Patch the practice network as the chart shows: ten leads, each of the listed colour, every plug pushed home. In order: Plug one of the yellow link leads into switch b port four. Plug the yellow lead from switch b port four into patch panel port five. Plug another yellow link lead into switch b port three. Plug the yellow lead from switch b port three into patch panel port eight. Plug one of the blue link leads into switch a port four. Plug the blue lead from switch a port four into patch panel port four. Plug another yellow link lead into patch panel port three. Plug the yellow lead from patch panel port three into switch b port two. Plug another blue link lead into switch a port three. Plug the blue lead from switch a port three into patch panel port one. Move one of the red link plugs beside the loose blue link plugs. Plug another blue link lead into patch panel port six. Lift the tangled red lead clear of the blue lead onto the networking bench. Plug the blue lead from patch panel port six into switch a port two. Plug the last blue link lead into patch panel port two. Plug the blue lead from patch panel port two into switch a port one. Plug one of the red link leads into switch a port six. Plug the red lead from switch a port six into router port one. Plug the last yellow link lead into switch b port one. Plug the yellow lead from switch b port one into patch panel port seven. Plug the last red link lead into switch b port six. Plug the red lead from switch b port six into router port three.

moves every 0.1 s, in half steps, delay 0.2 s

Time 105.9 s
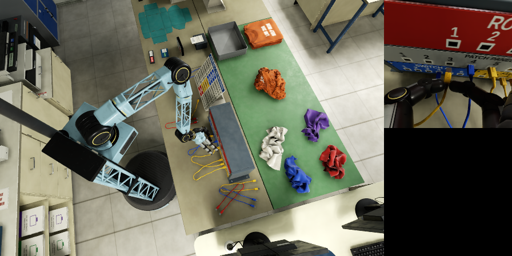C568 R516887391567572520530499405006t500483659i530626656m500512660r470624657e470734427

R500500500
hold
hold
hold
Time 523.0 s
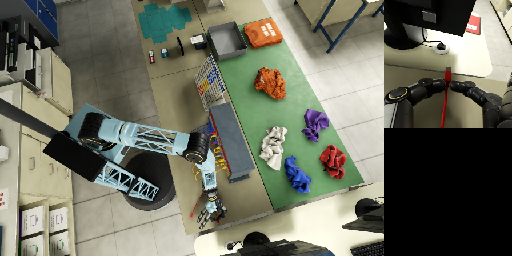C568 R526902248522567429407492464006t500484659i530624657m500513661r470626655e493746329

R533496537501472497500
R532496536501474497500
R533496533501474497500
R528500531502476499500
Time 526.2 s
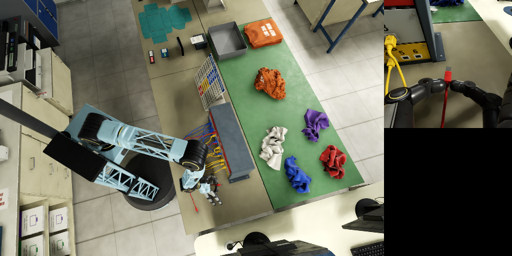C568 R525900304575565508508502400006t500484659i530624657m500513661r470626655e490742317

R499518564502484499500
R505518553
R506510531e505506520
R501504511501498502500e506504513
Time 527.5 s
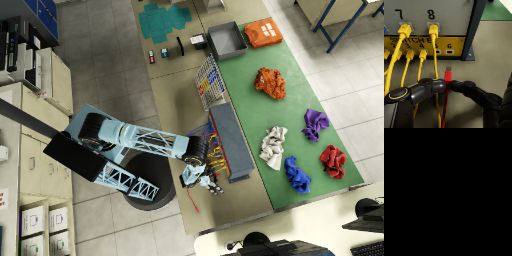C568 R524905321573565522525504403006t500484659i530624657m500513661r470626655e492747324

R527500505497496499500
R525500506
R522500505
R518500505
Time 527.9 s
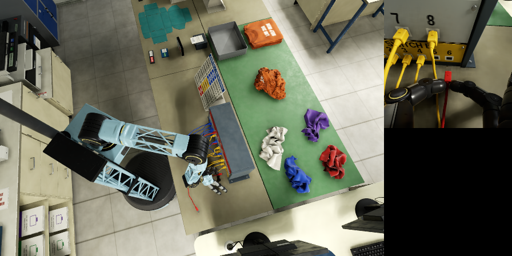C568 R530905322573565522528501404006t500484659i530624657m500513661r470626655e492747326

hold
R503498501
hold
hold
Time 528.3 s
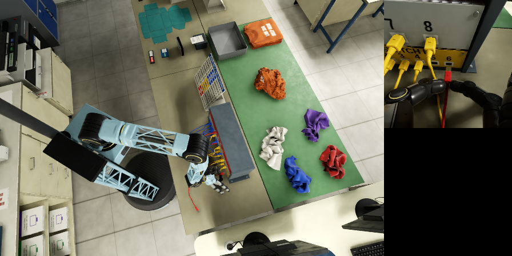C568 R533905322573565522528501404006t500484659i530624657m500513661r470626655e493747327

R505500502
R511500504499500498500
R511500504
R508500503
R507498501
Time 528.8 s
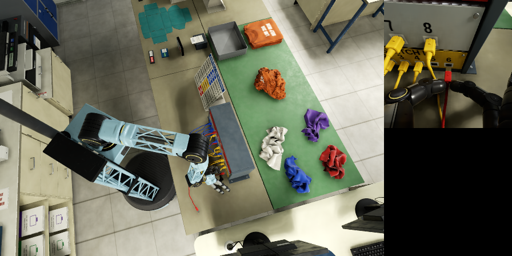C568 R534905323573565522528501404006t500484659i530624657m500513661r470626655e493747327

R507500501
R505500502
hold
hold
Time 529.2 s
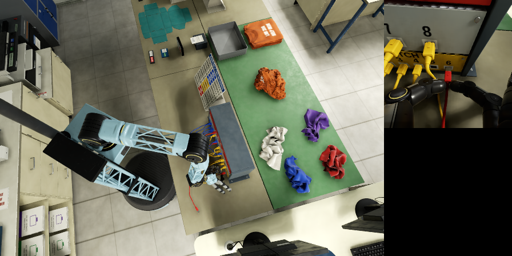C568 R536905323573564522528501404006t500484659i530624657m500513661r470626655e493747327

hold
R508500503
R513500505
R519502507
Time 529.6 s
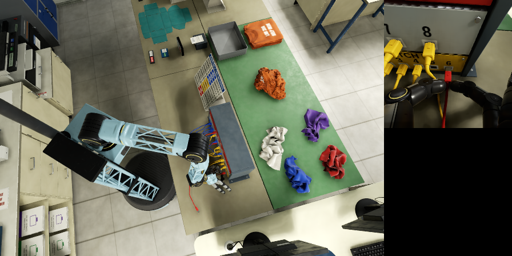C568 R536905323573564522528501404006t500484659i530624657m500513661r470626655e493747327

R520502506
R522502505
R523502507i500503497
R520502506
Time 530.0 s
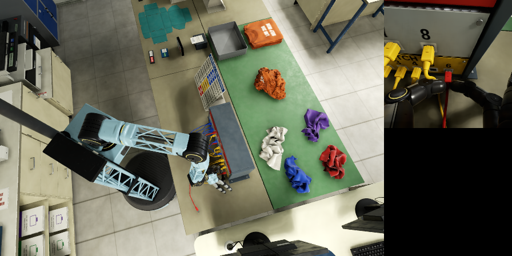C568 R538905323573565522528501404006t500484658i530624657m500514661r470626655e493747328

hold
hold
R504500500t500498500i500501499m500501499r500499502
R499500498t500494500m500506499
R497500499t500491500m500509499
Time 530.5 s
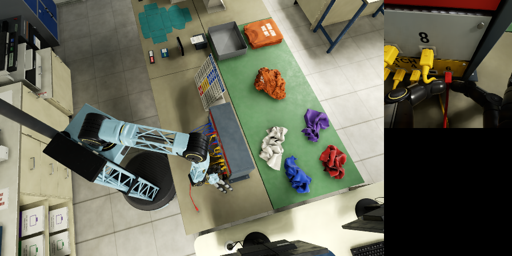C568 R539905324573564522528501404006t500484658i530625657m500514661r470626655e493747328

R495500498t500491501i500501499
R481494493t500493501m500503501
R463488487500502500500m500500501
R438476472498508501500
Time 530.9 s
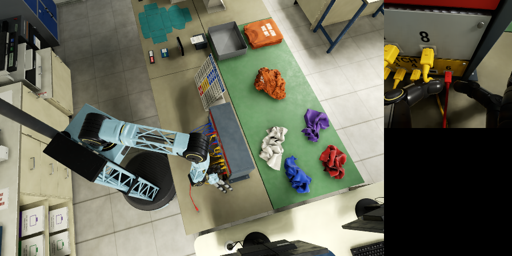C568 R538905324573564522528501404022t500476658i530624658m500522660r470625657e493747328

R421468460496516502500t500499500m500499500e499472489
R421458451495526503500t500502500
R431456447494536505500t500503500
R439464445494540505500t500503500
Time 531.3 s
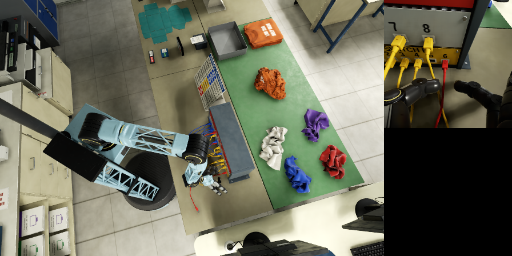C568 R528901318574565517523499403024t500474658i530624658m500521660r470625657e492743325

R443470445493540503500
R443482445493540503500e499482498
R444492447494542505500t500501500e498496501
R442502448494542505500
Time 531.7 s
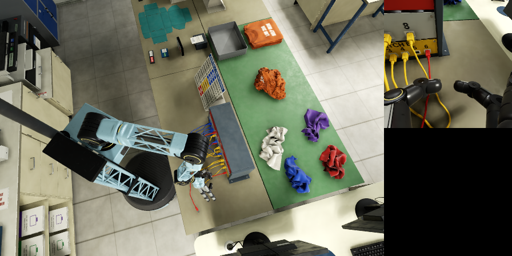C568 R513893305573568492494495400021t500476658i530624658m500521660r470625657e491735323

R444504447493542503500
R443508445495542503500
R444510447495542504500
R444510447495542504500
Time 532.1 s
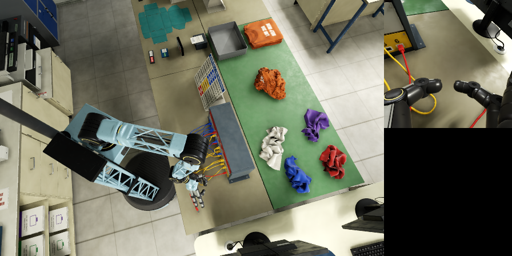C568 R501893294566569469466491406021t500477658i530624658m500521660r470625657e491736321

R445510449495542504500
R452516450496542506500
R461522450496542506500
R471528452497542504500
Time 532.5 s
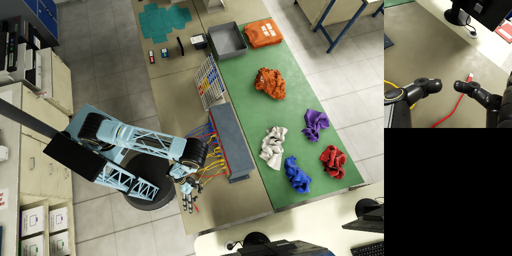C568 R490895283552570451441488420020t500477658i530624658m500521660r470625657e490738317

R480532457499540503500
R489530463499532503500
R493524472500524500500
R498514486500514500500
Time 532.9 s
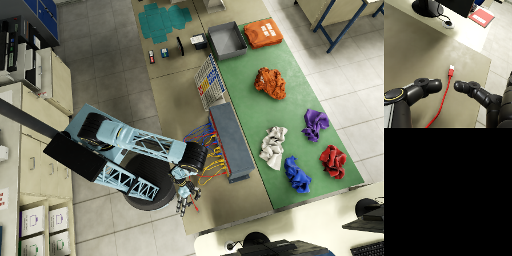C568 R484901273535570438421486440020t500477658i530624658m500521660r470625657e489741313

hold
hold
hold
R508516489
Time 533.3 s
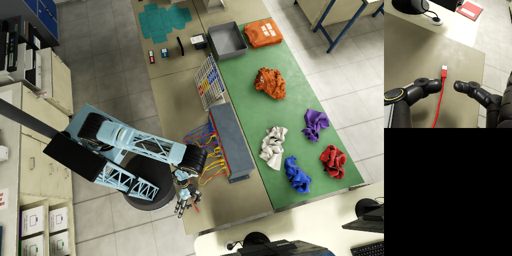C568 R483903270530570435417486447020t500477658i530624658m500521660r470625657e489742313

R514532478500502500500
R515544475
R513542481
R507534488
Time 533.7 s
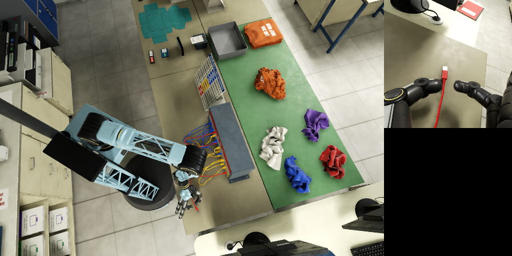C568 R485906268529570435416485447020t500477658i530624658m500521660r470625657e489745312

R504524494
R499514498
hold
hold
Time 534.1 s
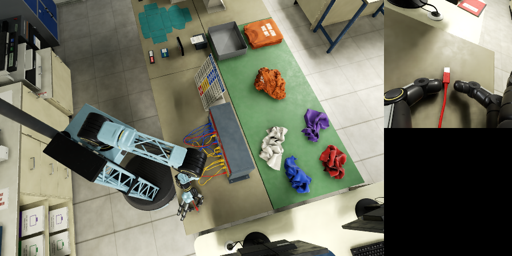C568 R487914265529570435416485447020t500477658i530624658m500521660r470625657e488752311

R500502500t500502501i500501499m500496500
Rt500504501m500495500
Rm500495500
Rt500504501m500495500
